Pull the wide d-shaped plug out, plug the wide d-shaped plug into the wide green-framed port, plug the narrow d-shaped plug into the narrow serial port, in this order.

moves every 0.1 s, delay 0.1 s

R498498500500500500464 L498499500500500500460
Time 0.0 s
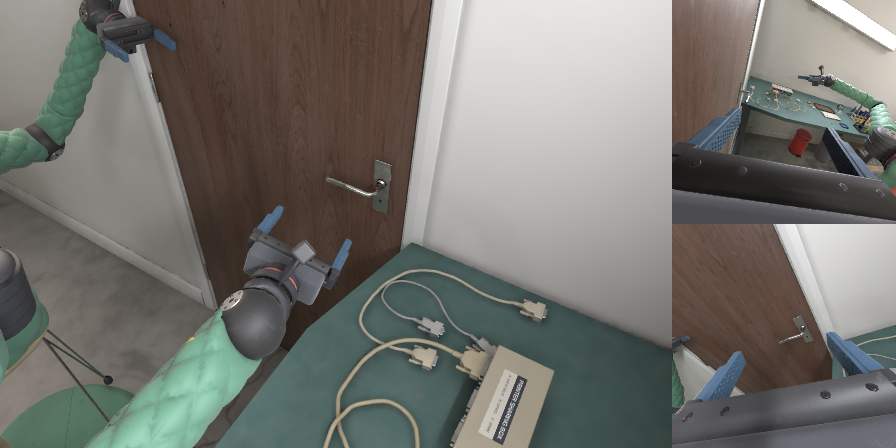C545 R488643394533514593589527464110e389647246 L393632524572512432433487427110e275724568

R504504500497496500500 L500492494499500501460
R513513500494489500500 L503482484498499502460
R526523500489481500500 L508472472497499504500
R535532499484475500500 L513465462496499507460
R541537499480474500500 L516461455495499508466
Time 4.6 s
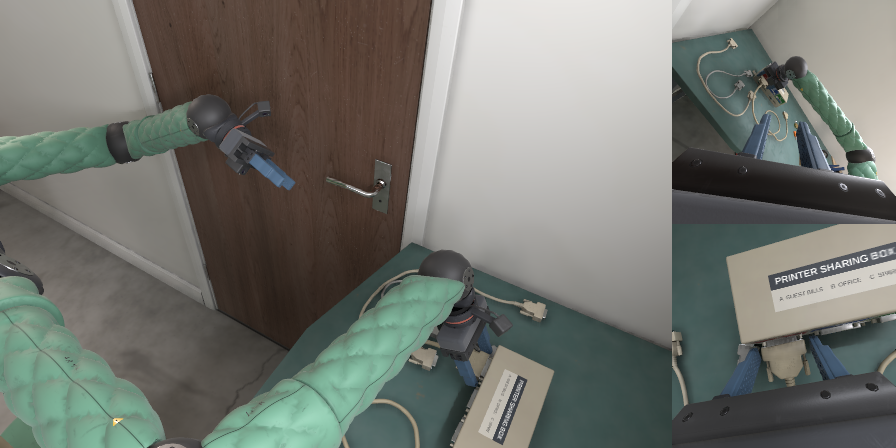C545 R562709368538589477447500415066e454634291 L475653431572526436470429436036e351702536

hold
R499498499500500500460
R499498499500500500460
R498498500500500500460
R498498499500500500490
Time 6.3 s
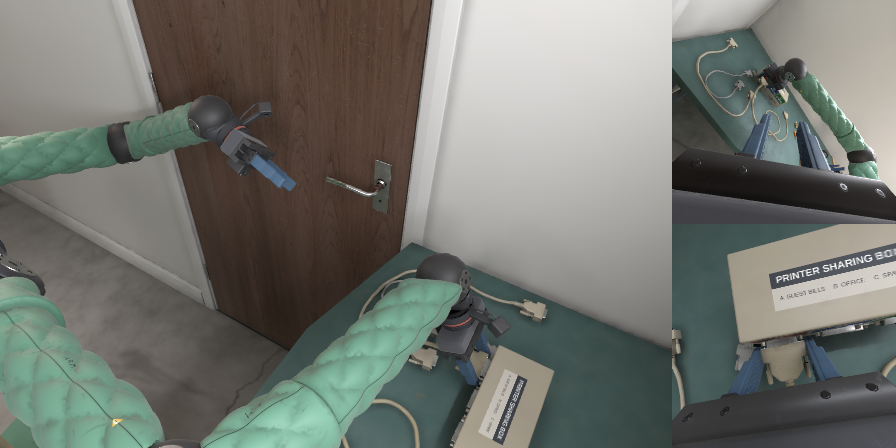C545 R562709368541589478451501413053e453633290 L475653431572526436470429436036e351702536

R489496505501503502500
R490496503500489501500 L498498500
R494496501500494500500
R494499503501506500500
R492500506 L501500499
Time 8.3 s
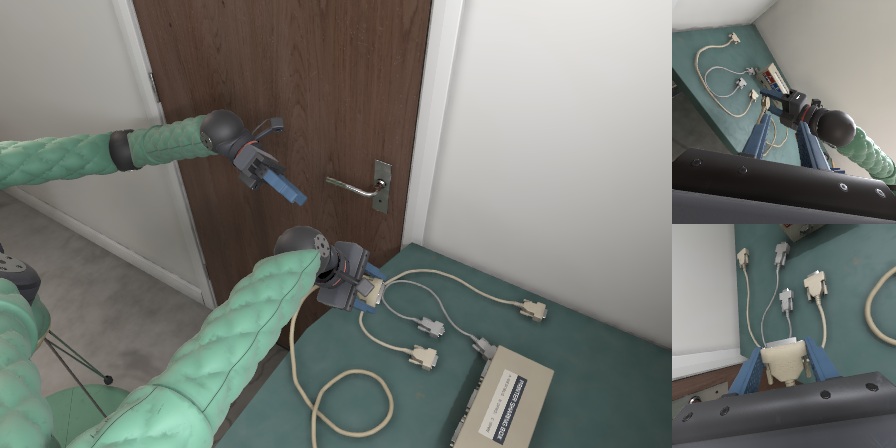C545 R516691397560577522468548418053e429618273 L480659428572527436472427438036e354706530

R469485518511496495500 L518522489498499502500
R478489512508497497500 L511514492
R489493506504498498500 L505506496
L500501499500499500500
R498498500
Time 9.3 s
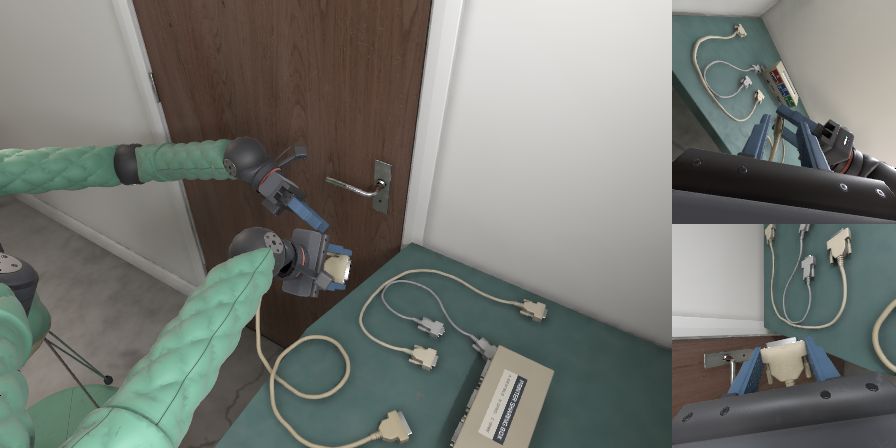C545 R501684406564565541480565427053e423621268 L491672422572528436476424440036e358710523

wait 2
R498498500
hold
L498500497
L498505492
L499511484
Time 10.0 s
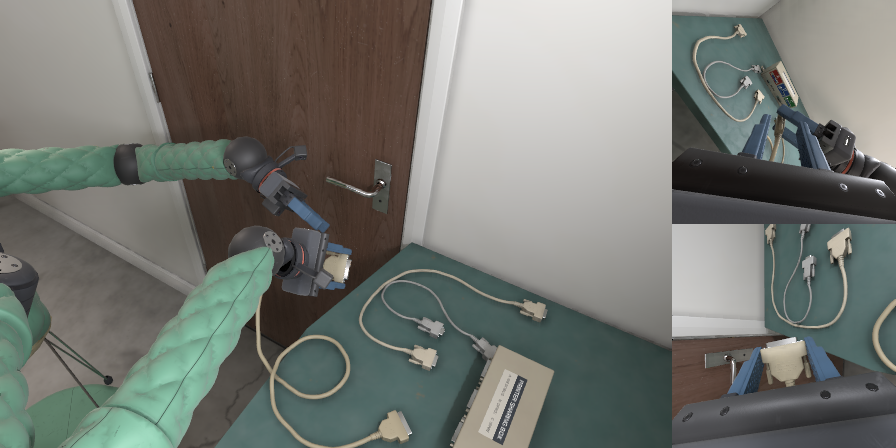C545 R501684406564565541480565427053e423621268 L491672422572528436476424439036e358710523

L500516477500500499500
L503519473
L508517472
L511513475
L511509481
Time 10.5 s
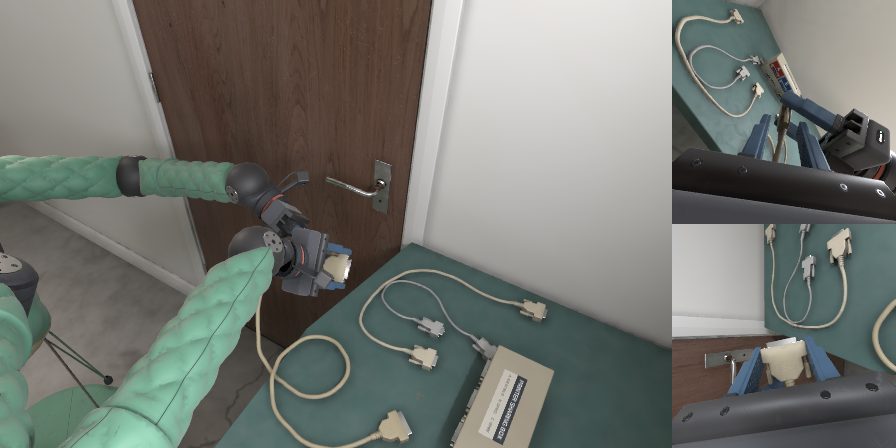C545 R501684406564565541480565427053e423621268 L493681410572527436475424440036e361715515

L508504489
hold
hold
L498498500500500499464
hold
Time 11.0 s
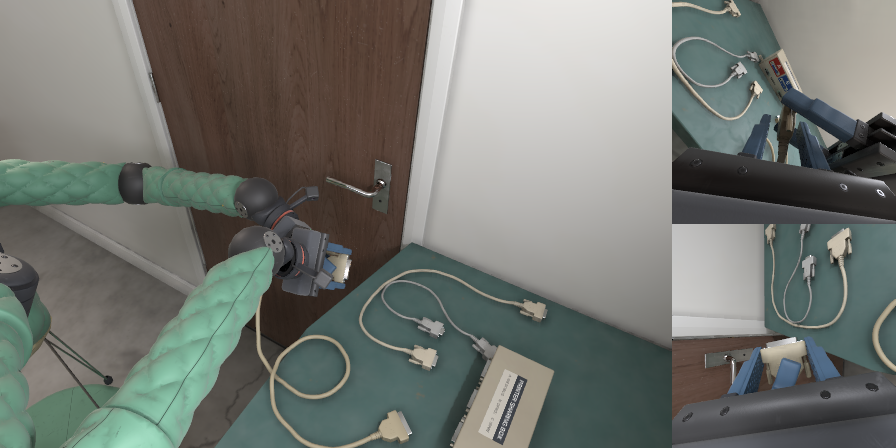C545 R501684407564565541480565427053e423621268 L497684405572527436475424440036e364716510

hold
hold
hold
hold
R498498500500500500522
hold
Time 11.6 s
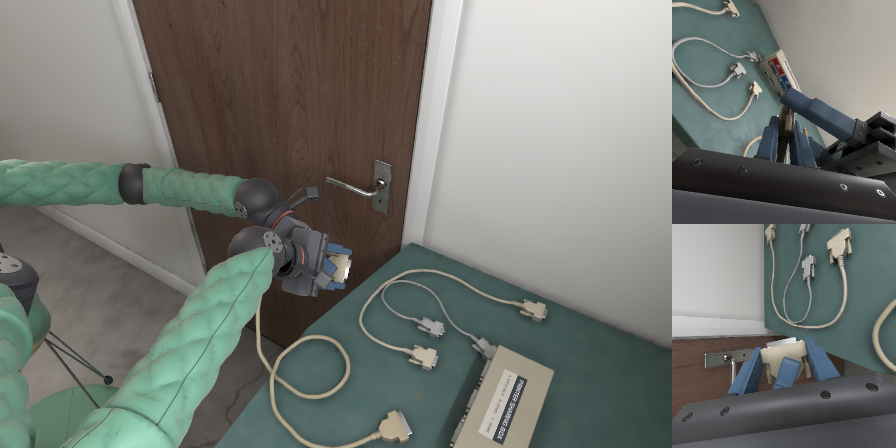C545 R501684406564565541480565427053e423621268 L497684404572527436474424440015e364716510

hold
hold
R501497498
R509496495
R518495492
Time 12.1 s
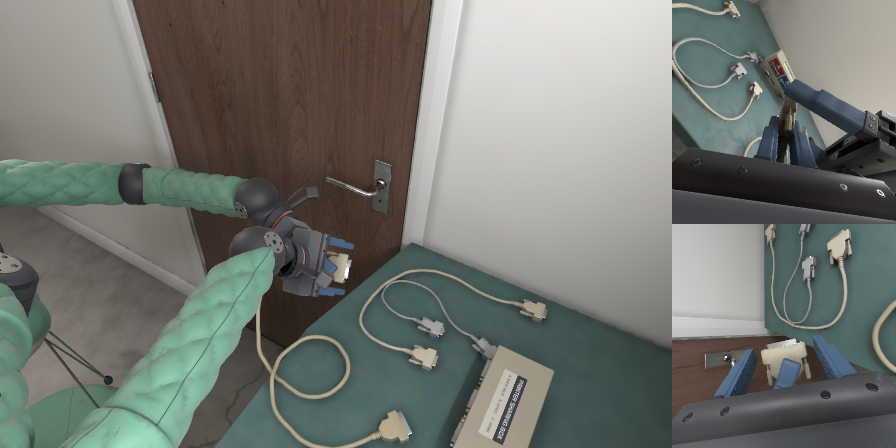C545 R502684406564565541480565427075e423621268 L497684405572527436475425440015e364716510

R527493488
R532492484499501500500 L498498499502501500500
R531492482498502502500e505492507 L497498497508503498500
R525494481495504505500 L495498495515506495500
R517495479492507507500 L493498494521508492500
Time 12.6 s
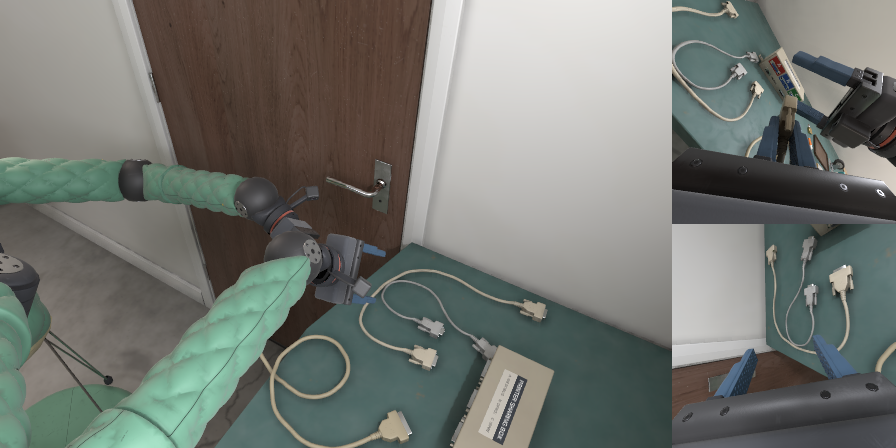C545 R517681398563567538477563426075e422618269 L497684404571530436471430435015e364714511

R508497478489509509500 L493498493526510490500
R499498479487510511500 L493498492528510489500
R493500478485511513500 L493497492528511487500e511454505
R489500478484512514500 L493498491528511485500
R486499479484513515500 L493498491527511483500
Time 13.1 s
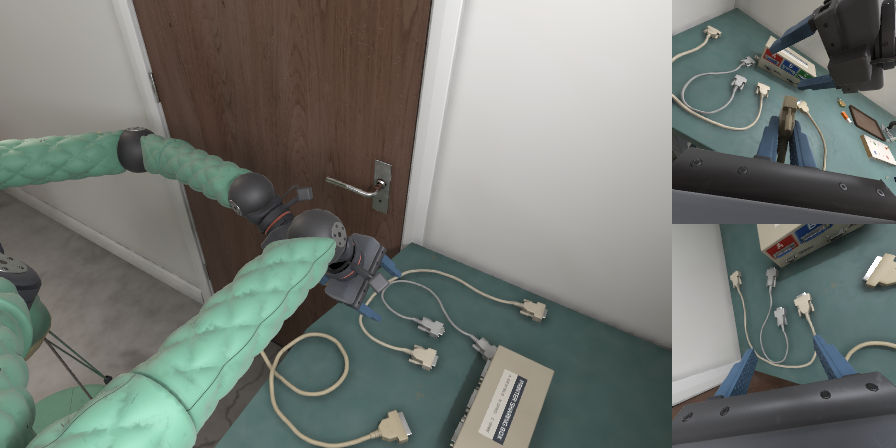C545 R519681387552585511453539421075e425611274 L494684400568544442447474419015e368693516

R485498479484513515500 L493498491527512482500
R485498479484513515500 L494497491526512481500
R485497478483513515500 L495497490525511480500
R485497479483513515500 L495497490523511479500
R485496480484512514500 L495497490522512478500
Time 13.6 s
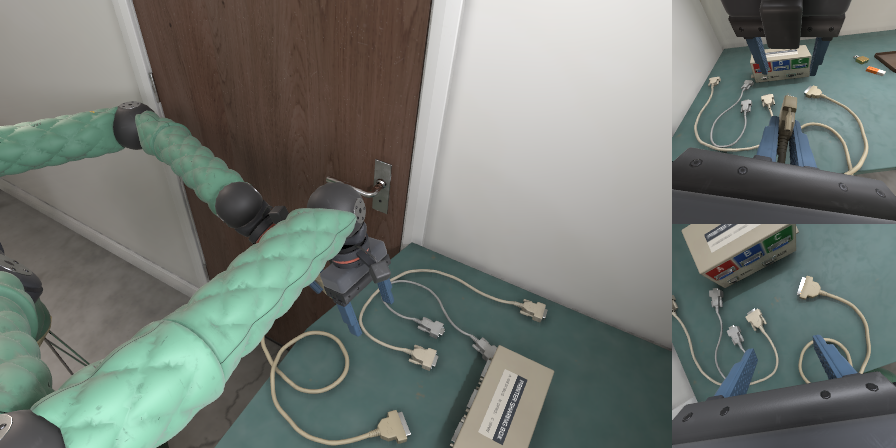C545 R512681376525593475430500429075e431603283 L492684395573545449433533433015e370676518

R484495481484512514500 L495497491521512477500e502482499
R483494482484512514500 L495497490519511477500e502488498
R482494487485511513500e518488528 L496497490518511477500e502494497
R482495496488509511500e514481533 L497498491515510479500e502501497
R480496505490508509500e512472541 L496497492512509482500e502504497
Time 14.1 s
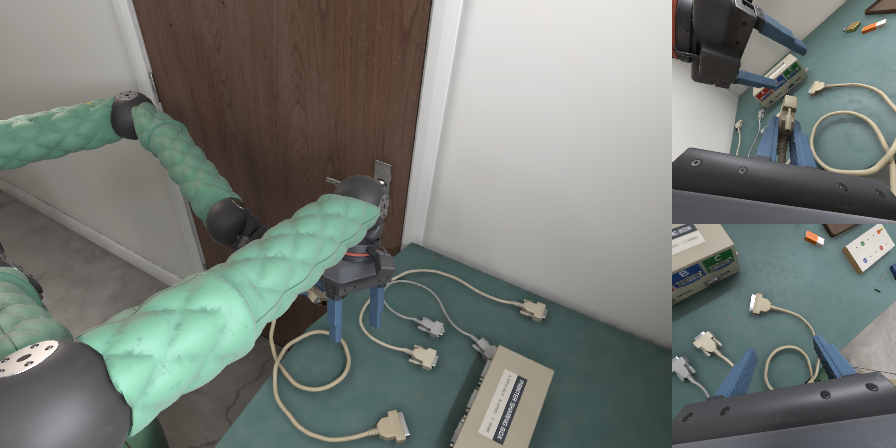C545 R504679368495585448422464449075e437595295 L491683390579531447446577466015e370670519

R478498516493506506500e510469545 L496498495508506487500e502505497
R477500524496503504500e512480539 L497497497504503492500
R477502530 L498498499502501496500
R479503530
R483503525 L499498498
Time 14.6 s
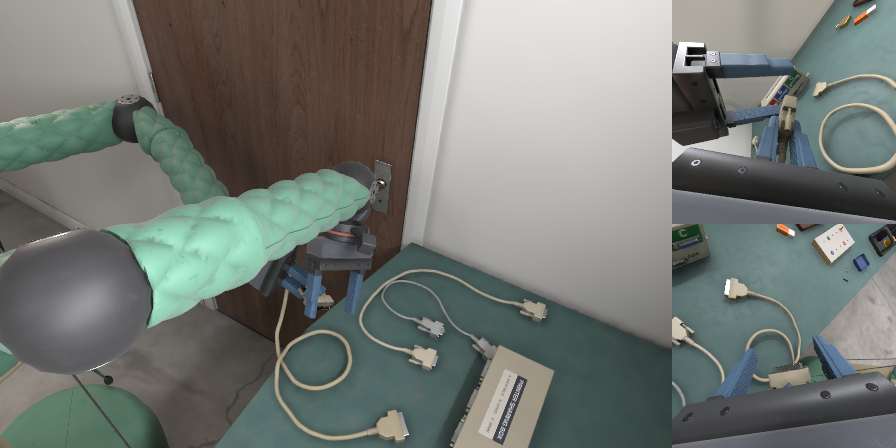C545 R493680379484579441422453459075e440582313 L490683388579523444458588478015e370672520

R488501516
R493499508 L498498500
hold
L498498500
hold
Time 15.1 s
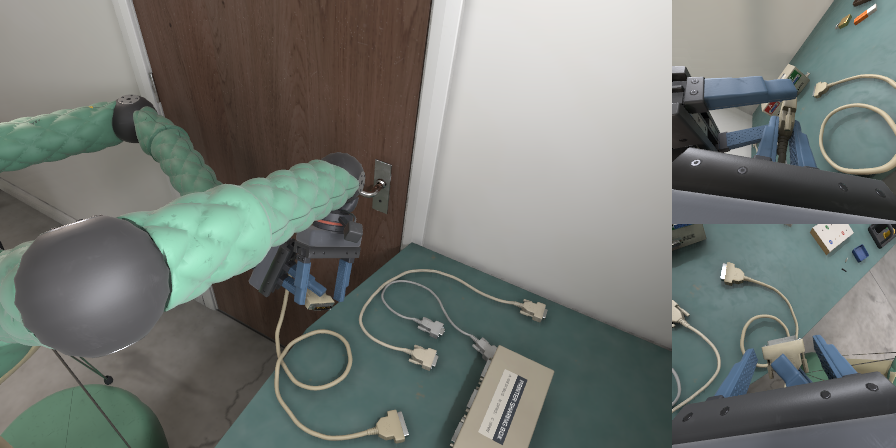C545 R490681385484579441422453458075e443582317 L490683388579523444458588478015e370672519

hold
hold
L498498500
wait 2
R497500499499500500492
R497501499
R496503500499500500500
R495503500499500500500
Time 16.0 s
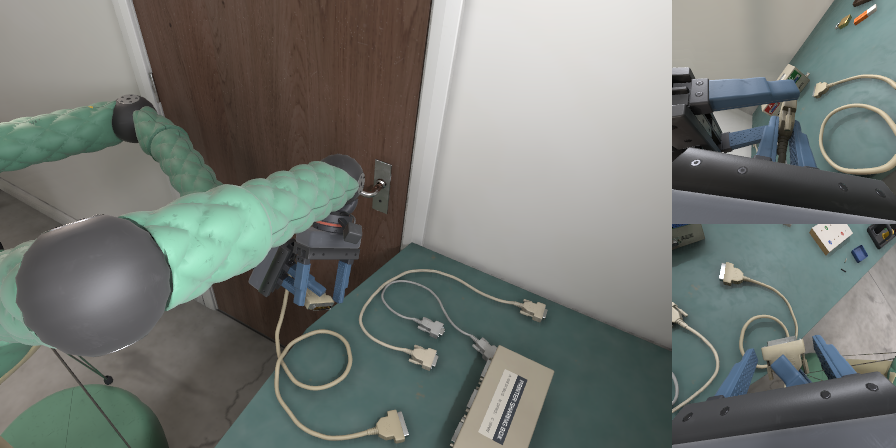C545 R489681385483579441422453459075e443582317 L490683388579523444458588478015e370672520

R495503500 L498498499
hold
R498500499
R498499499499500500460
R498498500499500500460
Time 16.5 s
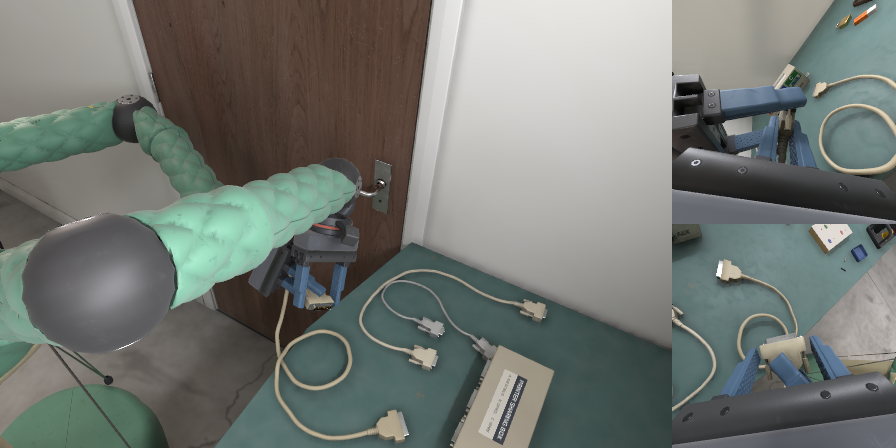C545 R488684385483578440422452459067e444582318 L490682388579523444458588478015e370672519

R499498500500500500460
R499498500501500500460
R498498500500500500490
R498498500500500500490
R498498500500500500490
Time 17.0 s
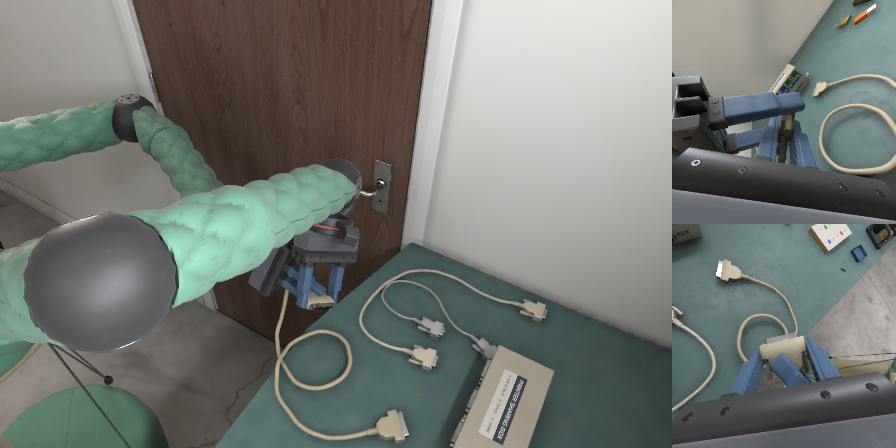C545 R488684385483578439422452460053e444582318 L490682388579523444458588478015e370672519

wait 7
R498497500
hold
hold
hold
L499499500500500500521
hold
hold
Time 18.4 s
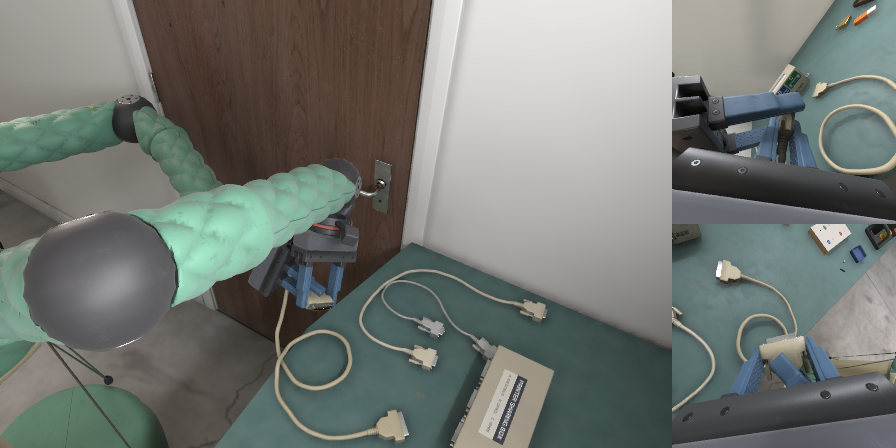C545 R488683385483578439422452460053e444582318 L490682388579523444458588477015e370672519

hold
hold
hold
R502498495 L493497503
R507499486501499499500 L484494509
R515501478503497497500 L472491516501501501500
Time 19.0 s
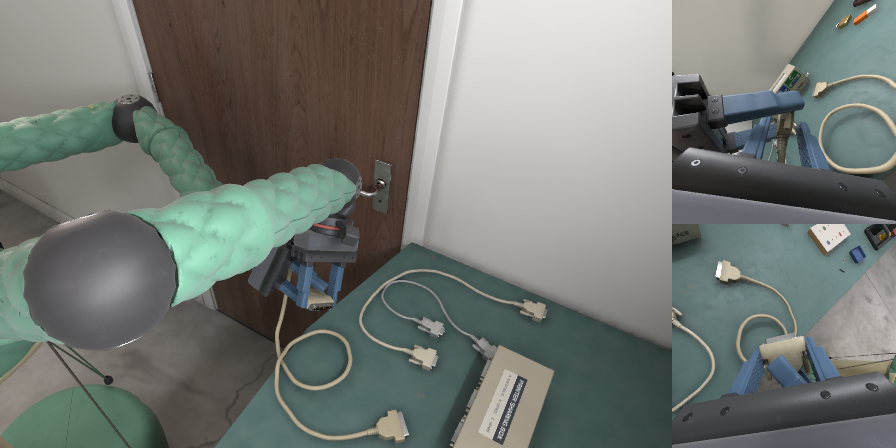C545 R489683384483577439422451460053e444582318 L489682388579524444458588478036e369672520

R524504473505493494500e500508491 L461488521503501504500e482471528
R530507473507489492500e496515475 L459488518505500508500e483456524
R532509474509487491500 L461490510508500512500e489448513
R533513474509487490500 L469495502508500513500
R536515473509487489500 L478495500507500512500
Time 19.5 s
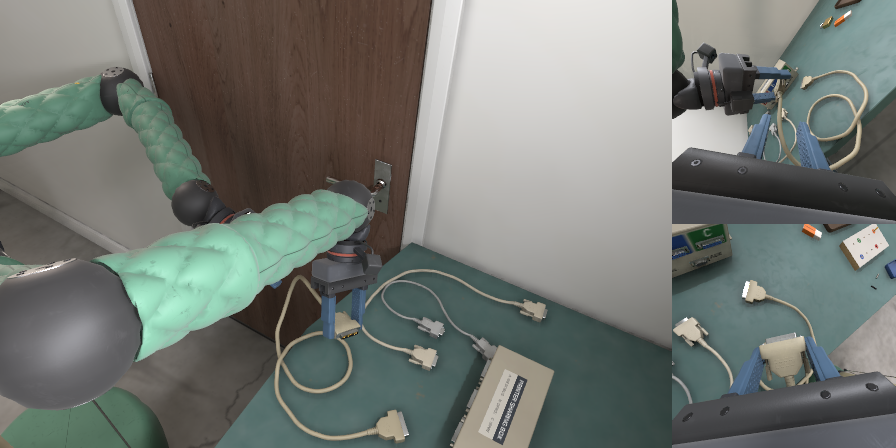C545 R502687371498584446425463445053e438586305 L472678397576535446449585484036e361658532

R535518473509487490500 L486497501505501508500
R534519473508488490500
R532520473508489491500
R532521473508489491500 L498499500
R531520473507490491500
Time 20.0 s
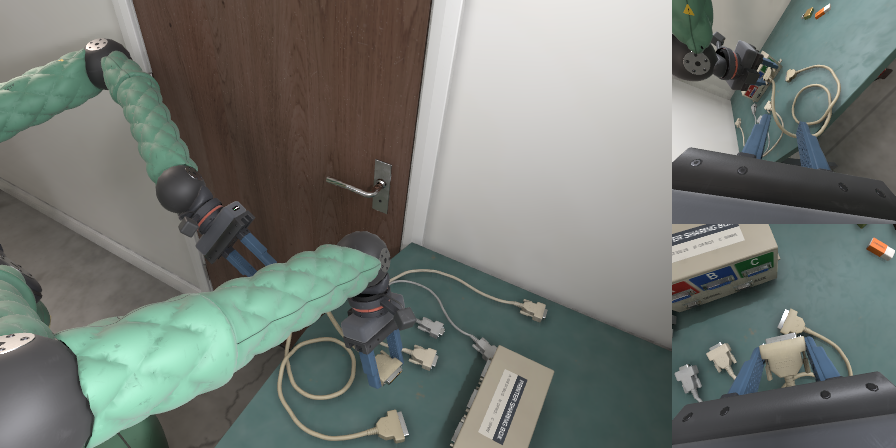C545 R520698357523590462435485426053e432591292 L466677398571548448440579490036e359643533

R531521472507490492500
R528517476505492493500
R522510483503496496500
R515505489501499497500
R510501493499500497500
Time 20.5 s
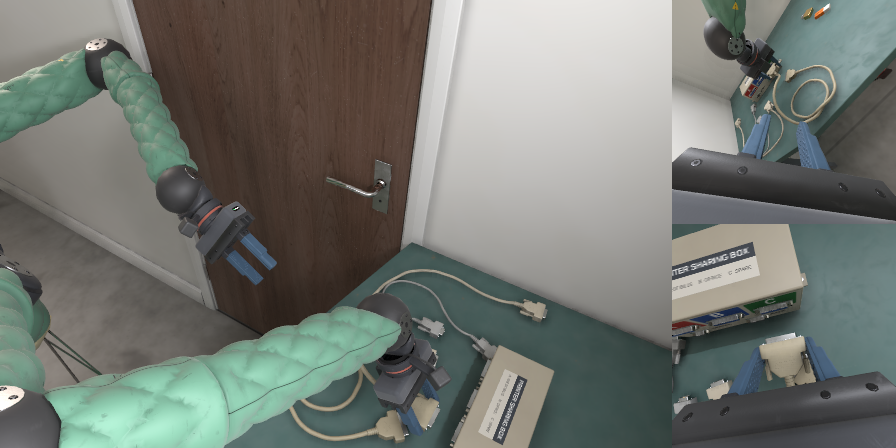C545 R536708344537589475446500416053e429597285 L466677397571548448440579490036e359643533

R505499496498500497500
R501498498
hold
hold
hold
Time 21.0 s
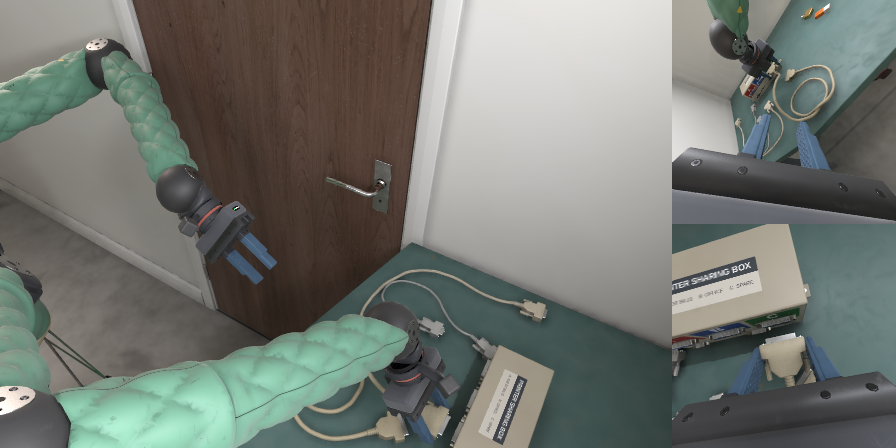C545 R539709342540588474446500416053e430598286 L466677398571548448440579490036e359643533

R502500499
R505501498501499499500
R506500497
R505498497
hold
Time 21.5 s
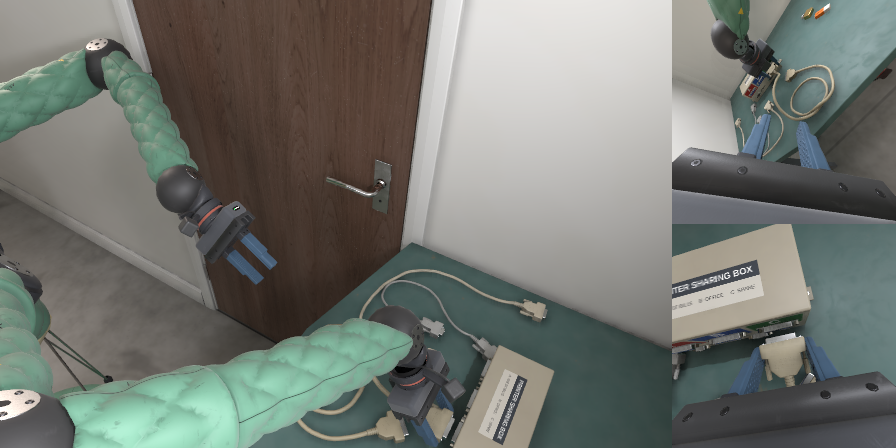C545 R541710341540588475447501415053e431599286 L466677398571548448440579490036e359643533

hold
hold
R500497499
R502498498
R502498497
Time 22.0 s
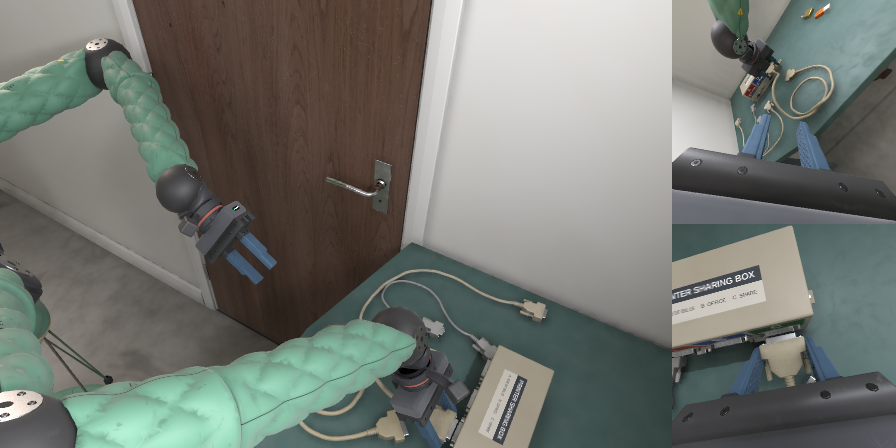C545 R542709341540588475447501415053e431599286 L466677398571548448440579490036e359643533

hold
R501498498
R502498498499501499500
R503498498
R504498497499499498500
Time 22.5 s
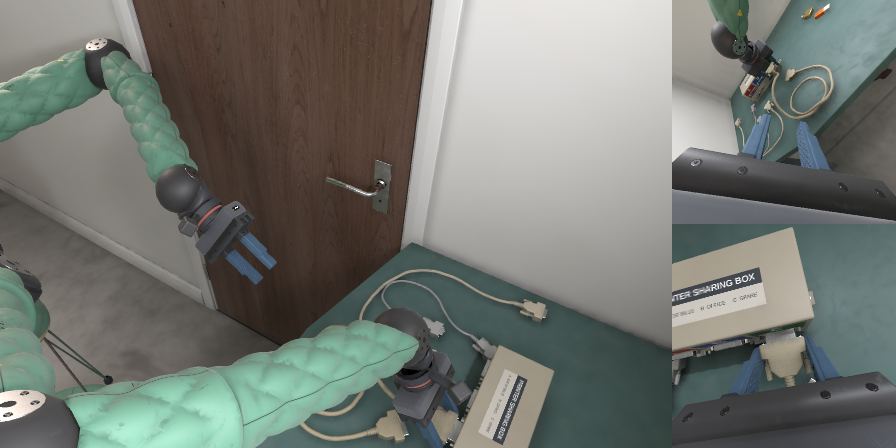C545 R542710340540588475446500416053e431599286 L466677398571548448440579490036e359643533

R505498495499496497500
R507499493498495496500
R508500494498503496500
R509500495499510497500 L499499499
R509500494499503497500
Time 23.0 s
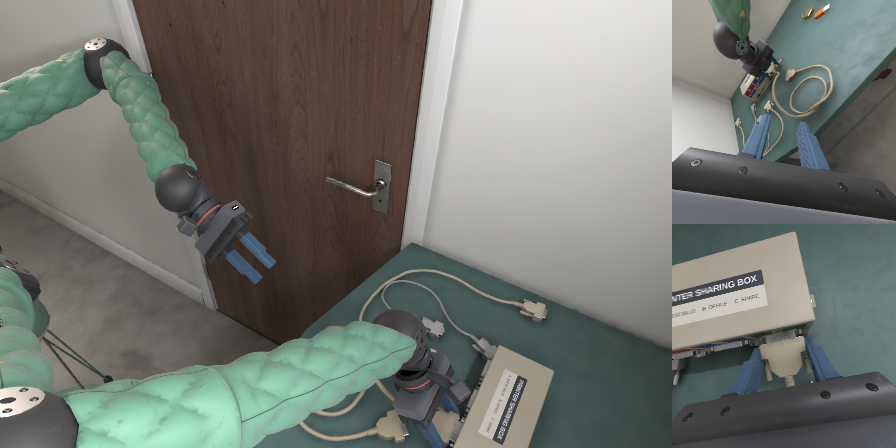C545 R543710340542587474448500415053e432600286 L465677398571548448440579490036e359643532

R509500493499492498500 L499499499
R509500492499495498500
R509500493499503498500
R510500494
R509500494500501497500
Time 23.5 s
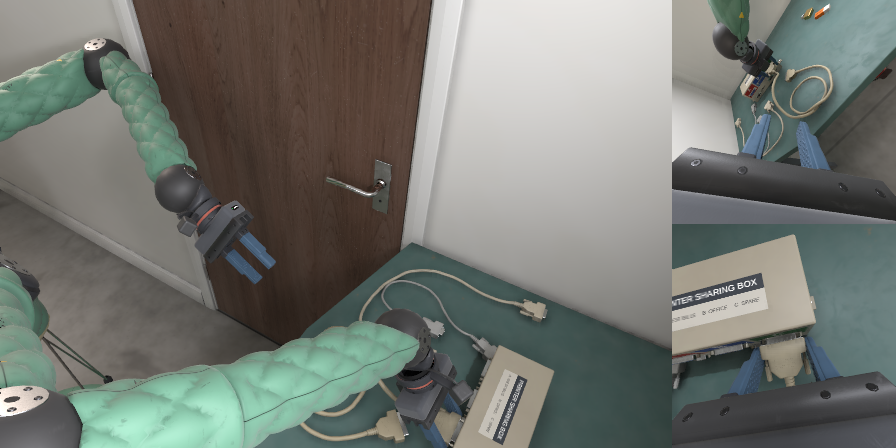C545 R544710339541587473446500416054e433600286 L465677398571548448440579490036e359643532

R506499495500499498500
R502498497501499499500
R499498499501499500500
R497497501501499500500
hold
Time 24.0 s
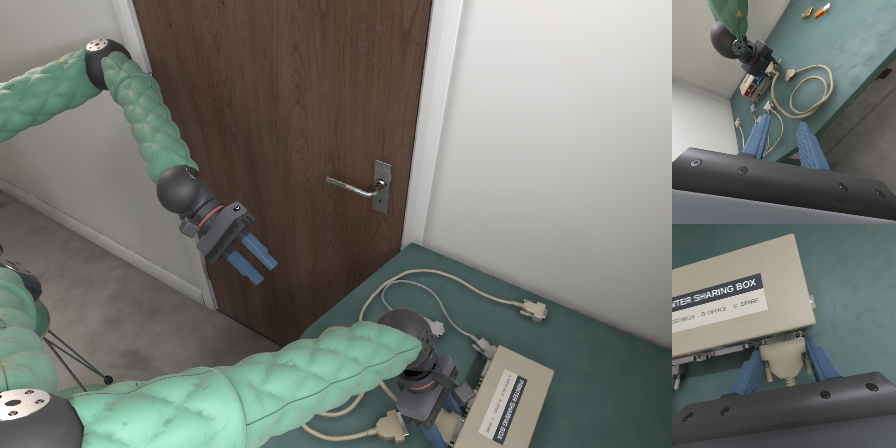C545 R544710339540588474446500416053e432600286 L466677397571548448440579490036e359643532

L497497500
hold
R497497500
R497497500501500500512
hold
R497497501
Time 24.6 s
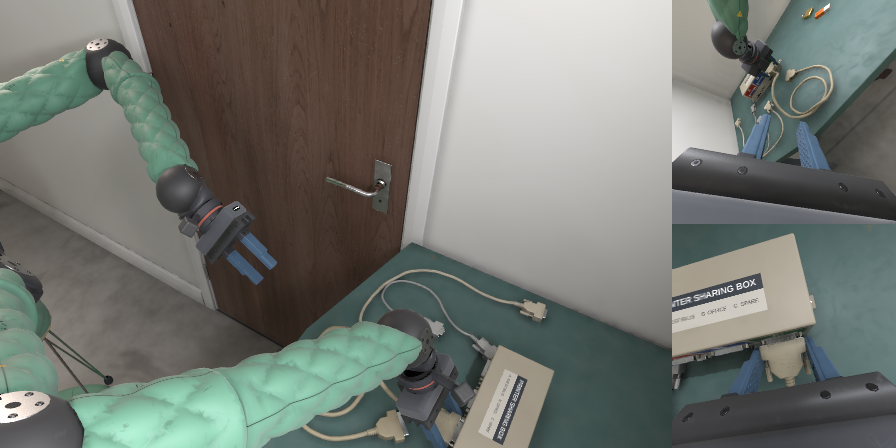C545 R544710339540588475446500416055e432600286 L466677397571548448440579490036e359643533

L498499500
R498497501
R494488503
R489477506
R484465512
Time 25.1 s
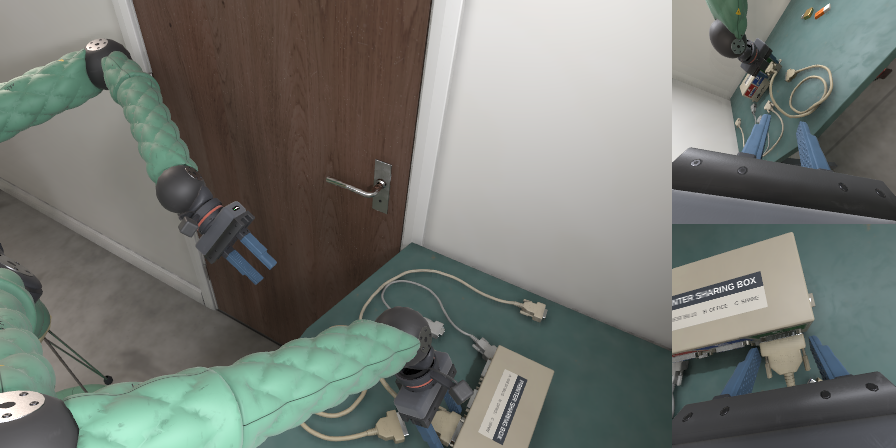C545 R543708340540588475446501416065e431599286 L466677398571548448440579490036e359643533

R482460519500500500490
R488465532
R498478543500499501500
R506489550
R509495550
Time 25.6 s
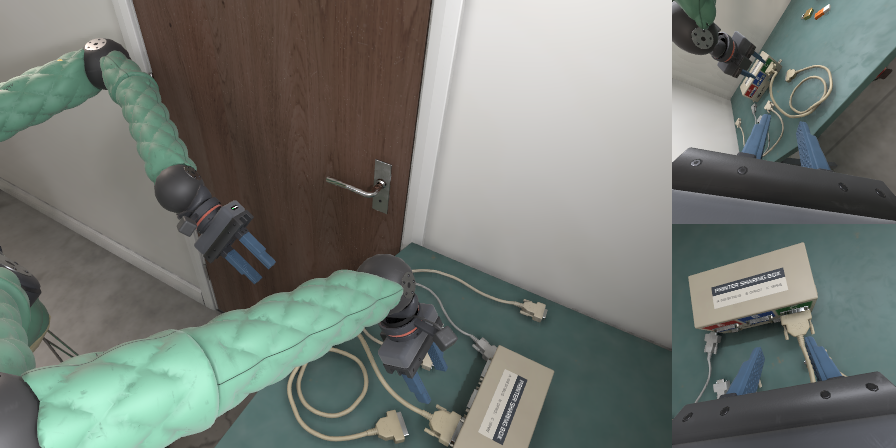C545 R537692351540588475446501416055e429594288 L465676398571548448440579490036e359643533

R510497550501500501500
R509497551
R509499551501499501500
R509503550
R509515542
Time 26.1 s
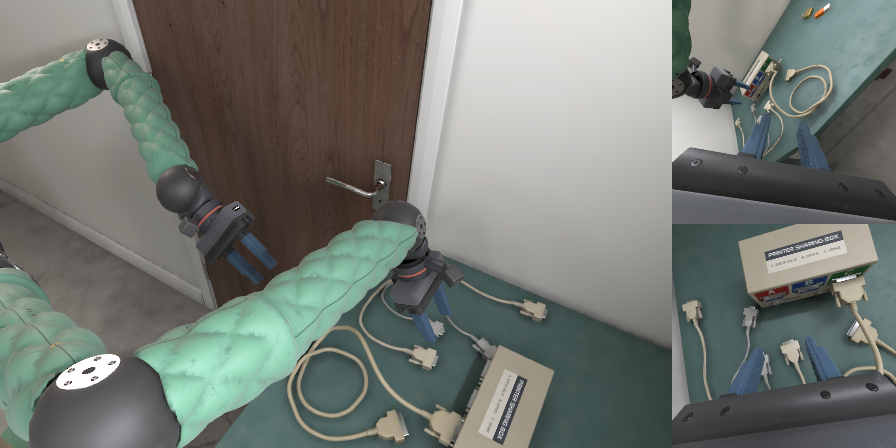C545 R543691381538589476447500415055e447605298 L466677398571548448440579490036e359643533

R506527532501500500500e532534523
R503528518
R500522509
R498510503
R498502500 L497498499
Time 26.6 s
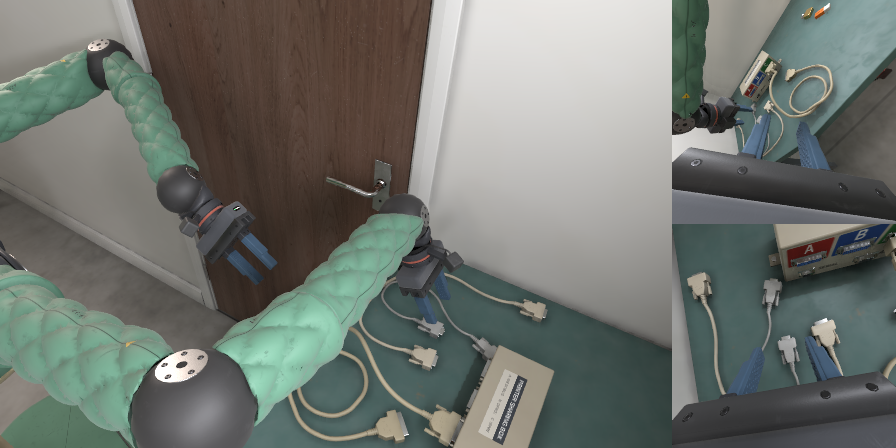C545 R547703396537590477447500415055e459618306 L466677398571548448440579490036e359643533

hold
hold
hold
hold
hold
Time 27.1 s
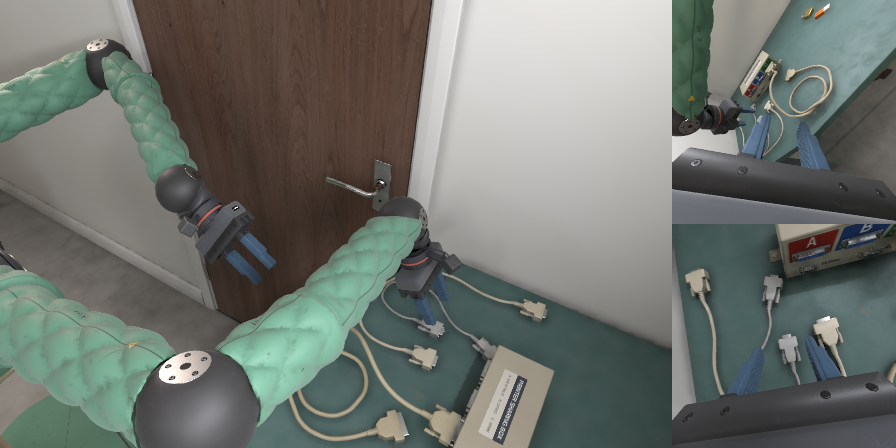C545 R547704396538590477447500415055e460618306 L466677398571548448440579490036e359643533

hold
L498498500
R499498498
hold
hold
R498503499500499500494
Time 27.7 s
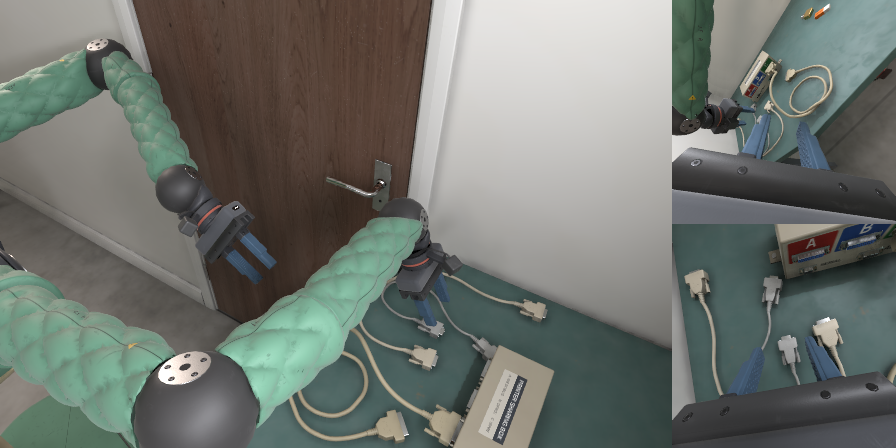C545 R547704396538590477447500415055e460618306 L466677398571548448440579490036e359643533

R498508498
R498514498
R499518498
R499521498500499500500 L499499499
R499520498
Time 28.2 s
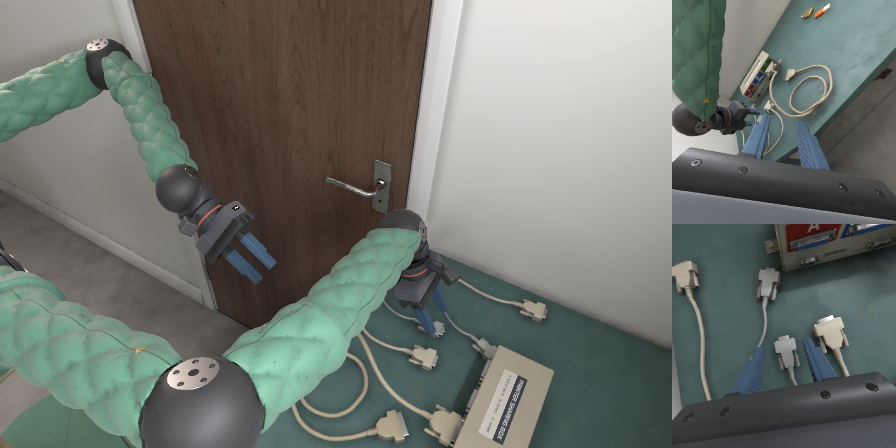C545 R547712395538590477448500415049e461621306 L466677398571548448440579490036e359643533

R498516499
R498510499500500500500
R498504500
hold
hold
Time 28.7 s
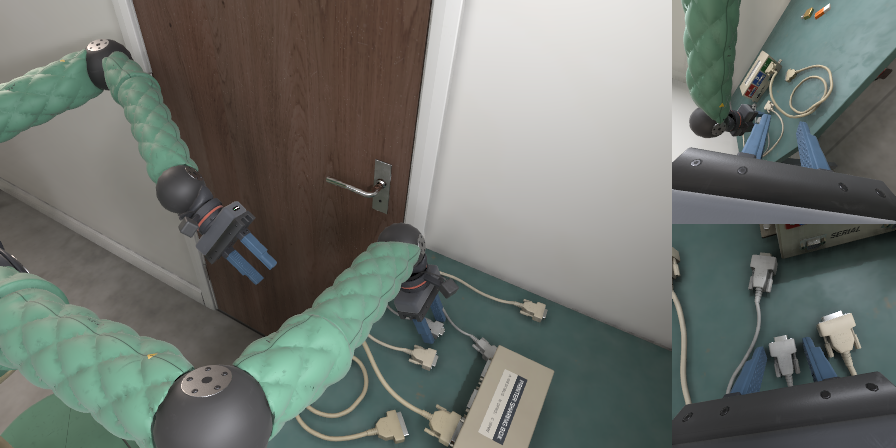C545 R547719395538590477449500414049e462625306 L466677398571548448440579490036e359643533

R498497499500500500460
R498497499500500500460
R498497500500500500460
R498498500500500500468
hold
hold
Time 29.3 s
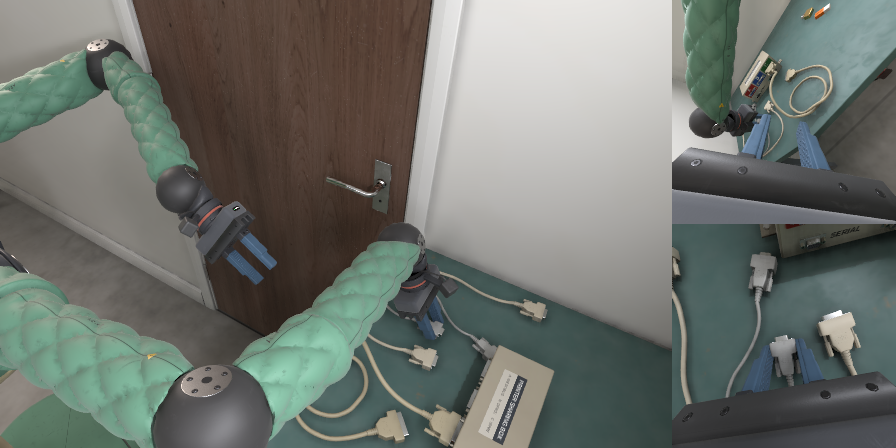C545 R547719395537590477449500414031e462625306 L466677397571548448440579490036e359643533

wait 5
R498498500
hold
hold
R498489500
R499480498
R501474490
R504476480
R507484471500501500500
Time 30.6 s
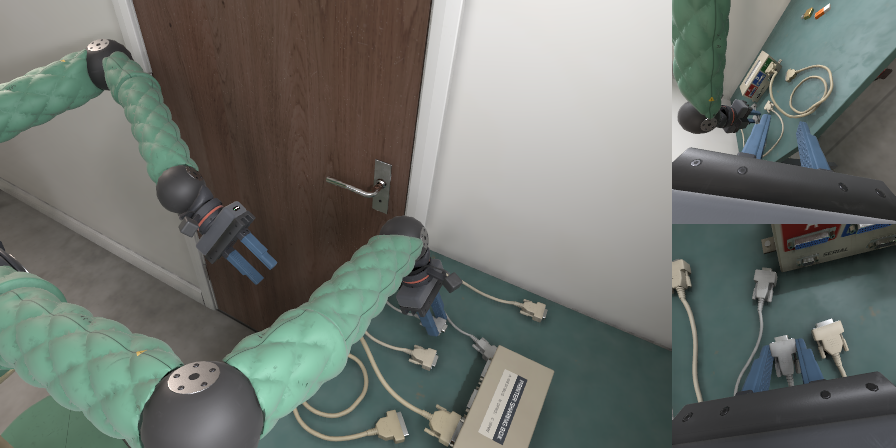C545 R548712392537590478449500414031e460622305 L466677398571548448440579490036e359643533

R510495465
R511505465
R510510468
R508511475
R506509484 L498498500
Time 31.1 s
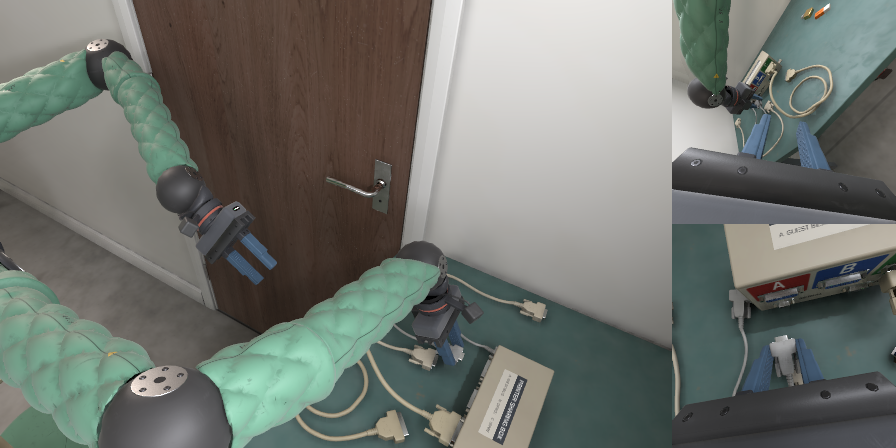C545 R553713375537590477448500415031e454615300 L466677397571548448440579490036e359643533

R505505491
R505502494
R503499496
hold
hold
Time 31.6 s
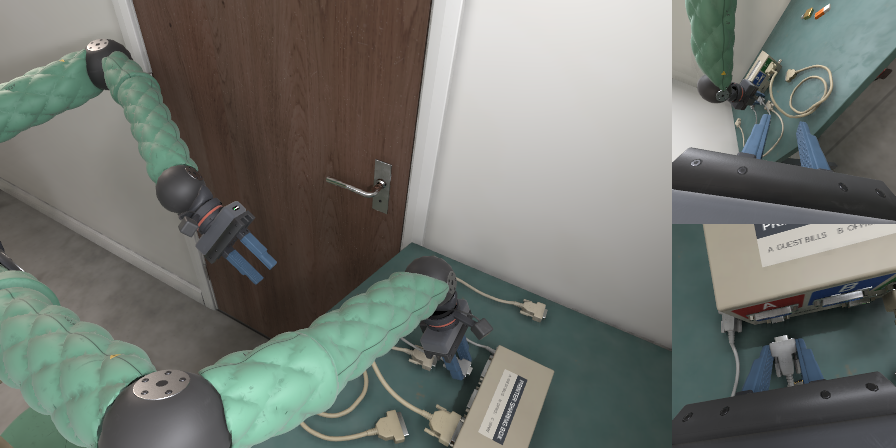C545 R556716372537590477448500415031e454616300 L466677398571548448440579490036e359643533

hold
hold
hold
R499498501
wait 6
R502499497500501499500
R506499494
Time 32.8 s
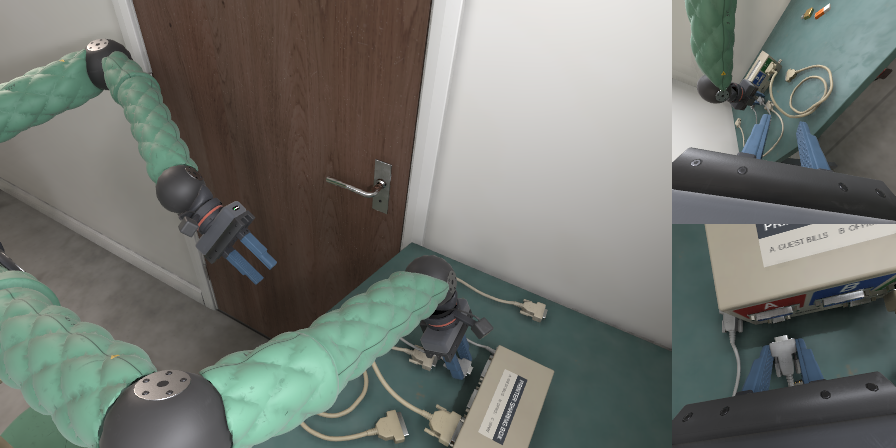C545 R557716372537590477448500415031e454616300 L466677398571548448440579490036e359643533

R507499494499501499500
R505498496499500499500
R502498497
R500498498
hold
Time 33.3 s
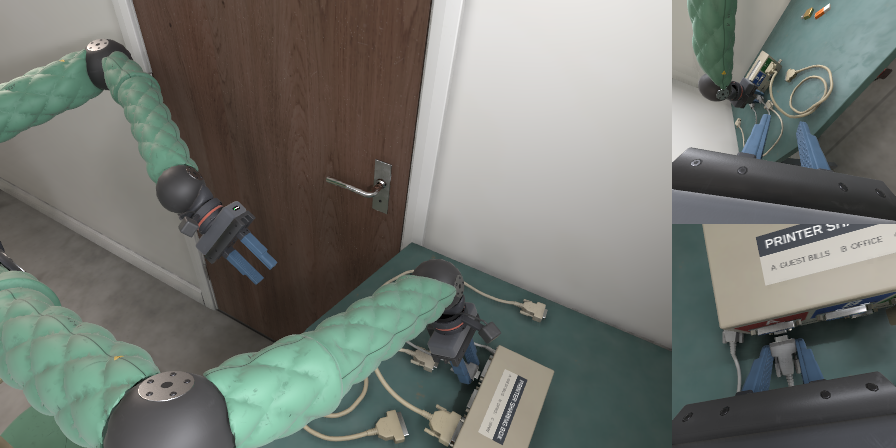C545 R560716370537590476447499415031e455617300 L466677398571548448440579490036e359643533

hold
hold
R501498499
R502498498
R501499498
R501499498500499499500
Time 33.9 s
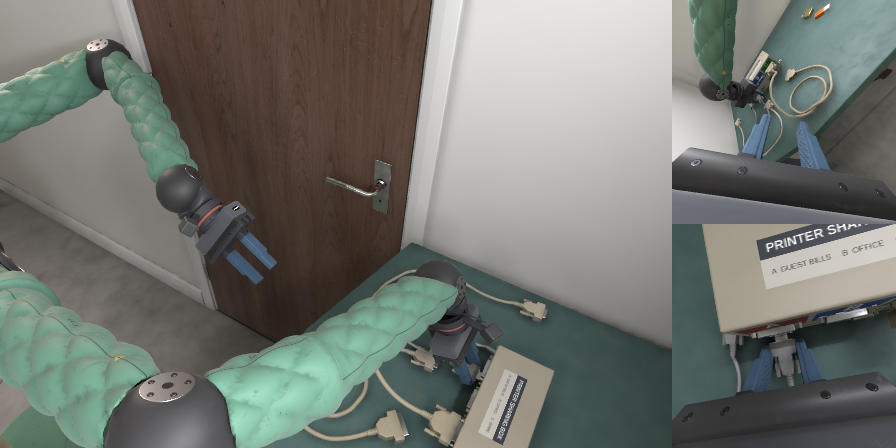C545 R560716369537590476447499415031e455618300 L466677398571548448440579490036e359643533

R502499498
R503499499
R503498498
R503498497
R504499496499497498500
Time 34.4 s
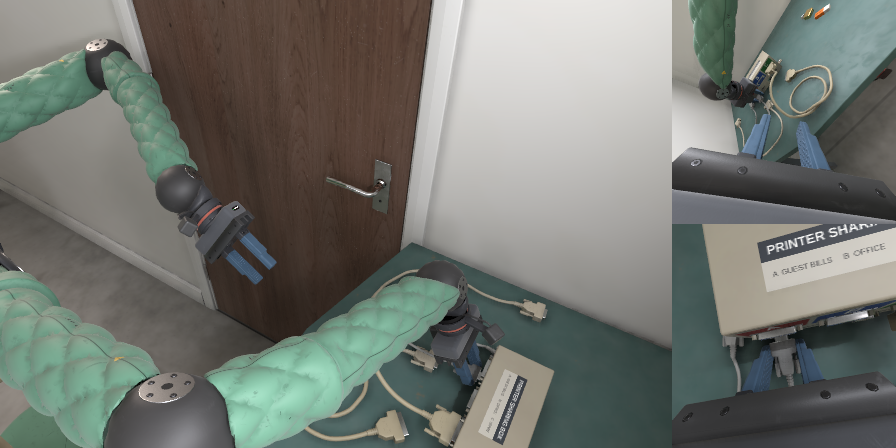C545 R561716369537590477447499415031e455618300 L466677398571548448440579490036e359643533

R504500496499496497500
R505500497499501497500
R507500497499507498500
R507500497499503498500
R505500496500496498500 Le502498497
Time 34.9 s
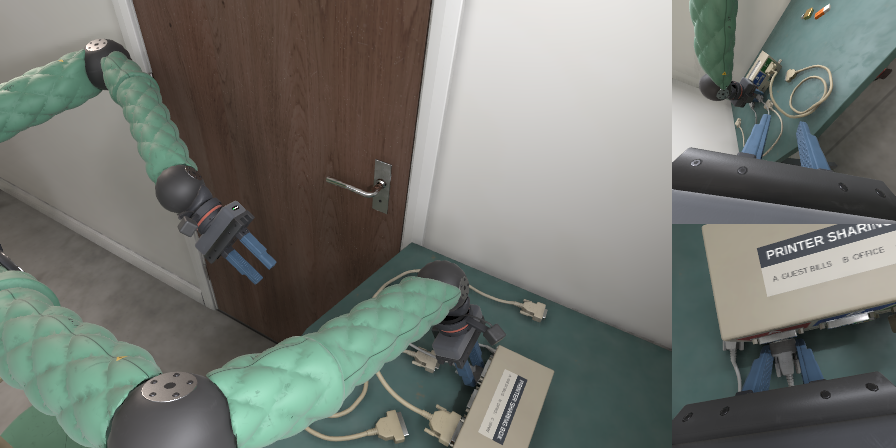C545 R562716368537589475446499416031e456619300 L466677398571548448440579490036e359643532

R506500495
R506500496499500498500
R504500497
R502499499500500498500
R500499500500499499500
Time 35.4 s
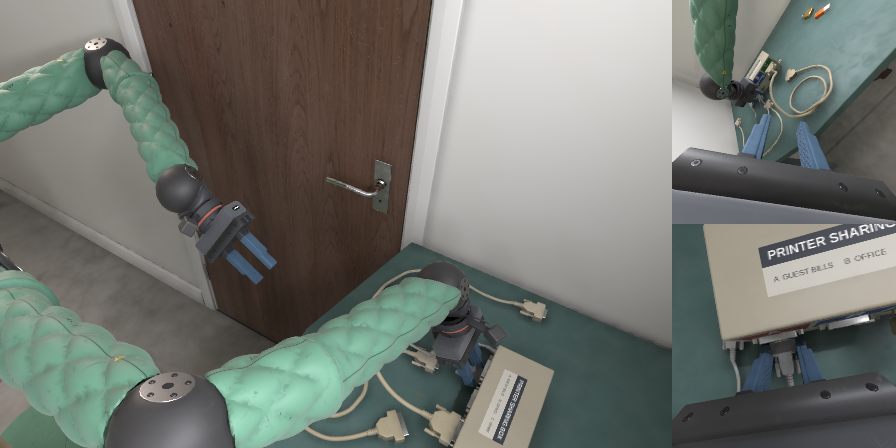C545 R562716368537590476447499415031e456619300 L466677398571548448440579490036e359642532

R498498500
R498498501
R498498500500500500500 L497498500
hold
hold
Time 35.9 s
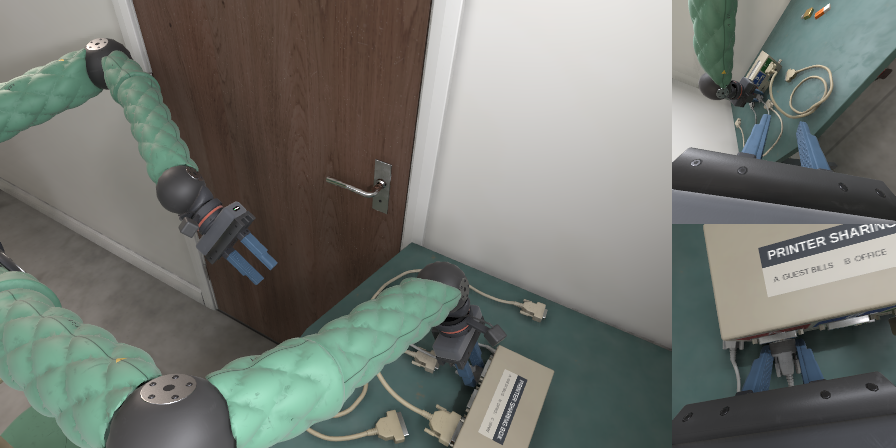C545 R562716368537590476447499415031e455618300 L466677397571548448440579490036e359643532

R498498500500500499520
hold
R498498501
hold
R497496500
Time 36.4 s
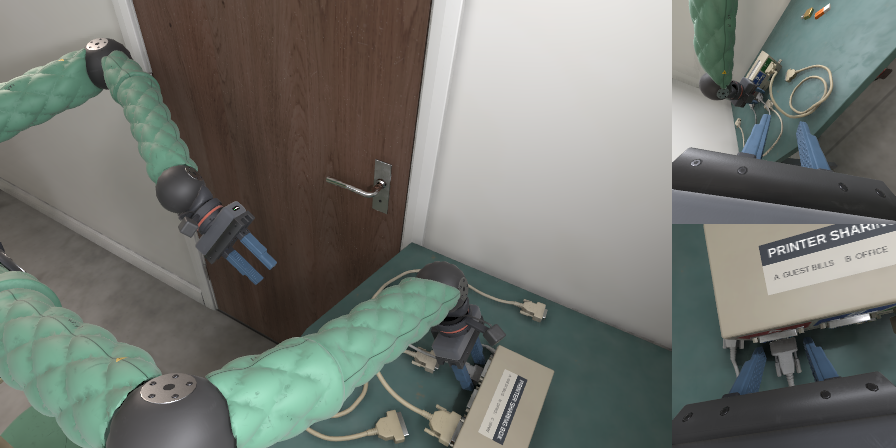C545 R561716369538590476447500415051e455618300 L466677398571548448440579490036e359643533

R494486502
R489474506
R484460509
R482449509
R484443508e491481502
